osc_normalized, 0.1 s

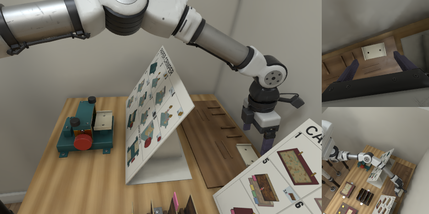R 951 -139 96, 20 -9 -98, -34 -94 2, 101. Base. Camera 490 -391 480, 37 74 -57, 91 -40 7

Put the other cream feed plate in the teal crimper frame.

[0.013, 0.003, -0.003, 0.006, -0.007, 0.000, -0.84, 0.000, 0.000, 0.000]
